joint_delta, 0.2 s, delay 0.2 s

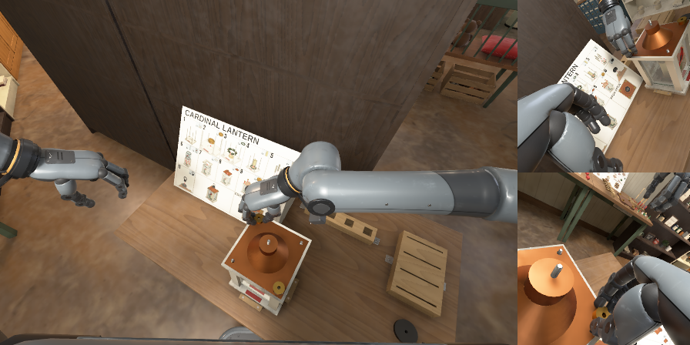R joints 55 60 -78 131 71 -41 -9, 389 5 1064, -1 4 -100, 2 100 4, 13, tips 17 31 123, 25 60 124, 6 62 125, -14 43 56. L joints 94 124 -122 120 -47 46 104, 384 330 1168, 0 1 -100, -50 87 1, 45, tips 17 -16 123, 26 -77 125, 6 -77 125, -13 -40 66. Torso joints 853. Base. Head 1 53. Camera 123 2 1600, 61 1 -80, 2 -100 0

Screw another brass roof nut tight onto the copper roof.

R389490529540193446836487t505536482i499484493m500479488r500500500 L500497500498501499501500t500500500i501500500m500500500r500500500 B500500500
